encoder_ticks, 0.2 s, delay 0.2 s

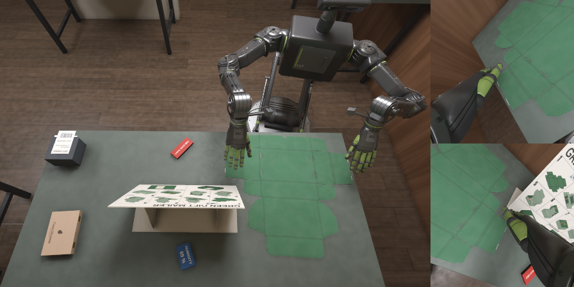R joints 96 34 -70 58 77 -93 13, 610 -272 908, -30 -4 -95, 94 16 -30, 29, tips 55 103 75, 26 142 99, 4 153 102, -18 144 97, -39 120 89. L joints 81 42 -58 103 65 -103 55, 512 200 879, -18 -2 -98, -98 -9 18, 28, tips 55 -104 75, 26 -141 100, 4 -153 102, -17 -144 98, -40 -123 85. Torso joints 228. Base. Camera 1069 -276 1763, -45 -10 -89, -22 97 1
3135,2437,1256,2706,2924,987,2192,29,55,103,75,26,142,99,4,153,102,-18,144,97,-39,120,89,2970,2531,1391,3214,2783,879,2674,28,55,-104,75,26,-141,100,4,-153,102,-17,-144,98,-40,-123,85,228,0,0,2048

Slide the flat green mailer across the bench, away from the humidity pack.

3083,2382,1249,2642,2892,1059,2180,29,55,103,75,27,144,96,4,153,102,-17,144,98,-39,123,85,2983,2420,1358,2994,2759,889,2626,29,55,-103,75,27,-144,95,5,-152,103,-17,-144,98,-40,-123,85,228,0,0,2048
